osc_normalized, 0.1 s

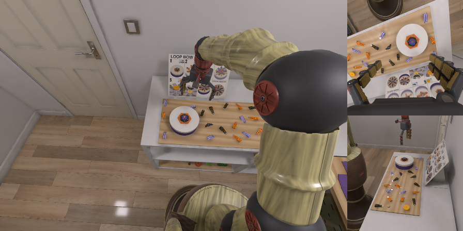R 542 271 287, 0 0 -100, 0 100 0, 132. Base. Camera 40 217 920, 48 17 -86, 34 -94 0

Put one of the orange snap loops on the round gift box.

[0.002, -0.001, -0.070, 0.000, 0.000, 0.000, -1.00, 0.000, 0.000, 0.000]
